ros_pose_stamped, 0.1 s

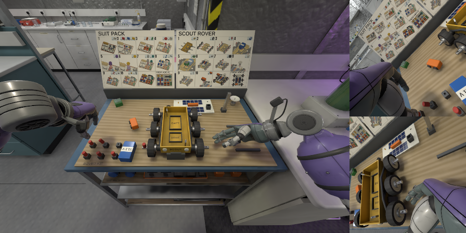R 421 -164 946, -30 90 -32, 71 -2 -70, 76, tips 15 1 124, 24 92 125, 6 92 126, -10 41 66. L 442 285 990, 3 21 -98, -100 0 -3, 26, tips 15 -19 124, 15 -75 125, 6 -44 74, -10 -40 66. Base. Head 0 45. Camera 165 0 1323, 71 0 -70, 0 -100 0
right_pose: {position: {x: 0.4210, y: -0.1638, z: 0.9458}, orientation: {x: -0.702, y: -0.409, z: -0.121, w: 0.570}}
right_gripper: {position: 0.0759}
right_thumb: {thumb_x: 0.0149, thumb_y: 0.0013, thumb_z: 0.1241}
right_index: {index_x: 0.0239, index_y: 0.0921, index_z: 0.1254}
right_middle: {middle_x: 0.0060, middle_y: 0.0923, middle_z: 0.1256}
right_ring: {ring_x: -0.0098, ring_y: 0.0406, ring_z: 0.0658}
left_pose: {position: {x: 0.4419, y: 0.2846, z: 0.9902}, orientation: {x: -0.704, y: 0.702, z: 0.065, w: 0.084}}
left_gripper: {position: 0.0261}
left_thumb: {thumb_x: 0.0150, thumb_y: -0.0185, thumb_z: 0.1243}
left_index: {index_x: 0.0153, index_y: -0.0755, index_z: 0.1254}
left_middle: {middle_x: 0.0064, middle_y: -0.0438, middle_z: 0.0744}
left_ring: {ring_x: -0.0102, ring_y: -0.0404, ring_z: 0.0661}
base: {forward: 0.0000, left: 0.0000, turn_left: 0.000}
head: {pan: 0.001, tilt: 0.781}

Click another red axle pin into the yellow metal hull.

right_pose: {position: {x: 0.4208, y: -0.1640, z: 0.9459}, orientation: {x: -0.702, y: -0.410, z: -0.121, w: 0.570}}
right_gripper: {position: 0.0760}
right_thumb: {thumb_x: 0.0150, thumb_y: 0.0012, thumb_z: 0.1241}
right_index: {index_x: 0.0237, index_y: 0.0919, index_z: 0.1253}
right_middle: {middle_x: 0.0060, middle_y: 0.0921, middle_z: 0.1256}
right_ring: {ring_x: -0.0098, ring_y: 0.0405, ring_z: 0.0653}
left_pose: {position: {x: 0.4511, y: 0.2916, z: 0.9530}, orientation: {x: -0.707, y: 0.703, z: 0.038, w: 0.068}}
left_gripper: {position: 0.0211}
left_thumb: {thumb_x: 0.0149, thumb_y: -0.0225, thumb_z: 0.1243}
left_index: {index_x: 0.0153, index_y: -0.0705, index_z: 0.1254}
left_middle: {middle_x: 0.0064, middle_y: -0.0432, middle_z: 0.0738}
left_ring: {ring_x: -0.0102, ring_y: -0.0405, ring_z: 0.0657}
base: {forward: 0.0000, left: 0.0002, turn_left: 0.000}
